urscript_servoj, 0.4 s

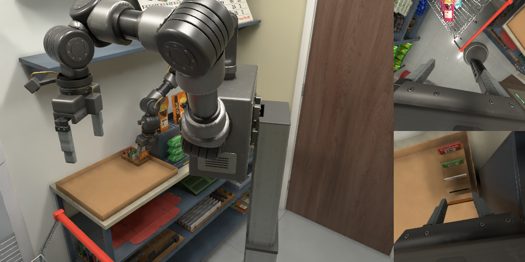R joints 82 48 -123 98 -45 -30 -17, 519 -414 937, 30 -16 -94, -46 -89 0, 59. L joints 11 142 14 118 -81 57 125, 297 447 1474, 0 0 -100, 0 -100 0, 110. Torso joints 929. Base. Camera -71 1017 1822, 19 -87 -45, -98 -21 0
servoj([1.4226, 0.8464, -2.1515, 1.7065, -0.7919, -0.5216, -0.3049]) # right
rq_move(118) # right
servoj([0.1852, 2.4849, 0.2377, 2.0643, -1.4126, 0.9928, 2.1768]) # left
rq_move(0) # left
set_torso([0.929])
set_base([0.000, 0.000, 0.0000])

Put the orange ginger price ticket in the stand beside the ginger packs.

servoj([1.3712, 0.8115, -2.1736, 2.0632, -1.0235, -0.7979, 0.0931]) # right
rq_move(170) # right
servoj([0.1838, 2.4818, 0.2383, 2.0669, -1.4104, 0.9897, 2.1811]) # left
set_torso([0.931])
set_base([0.000, 0.000, -0.0001])
